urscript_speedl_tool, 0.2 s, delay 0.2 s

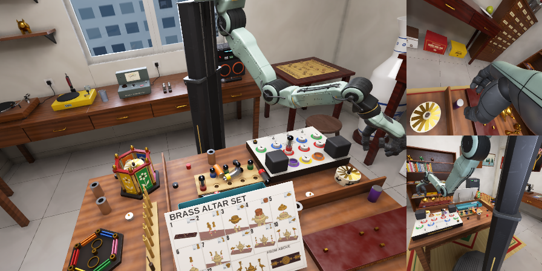R 598 571 648, 0 100 0, 89 0 -45, 48, tips 19 23 148, 31 90 150, 8 90 150, -13 48 80. Base. Camera 818, -6 56 82, 99 10 0

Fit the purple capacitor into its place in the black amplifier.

speedl(in_tool([-0.003, 0.004, 0.085, 0.00, 0.00, 0.00]), a=5)
rq_move(149)
set_thumb([0.000, 0.000, 0.000])
set_index([0.000, 0.000, 0.000])
set_middle([0.000, 0.000, 0.000])
set_ring([0.000, 0.000, 0.000])
set_base([0.000, 0.000, 0.00])
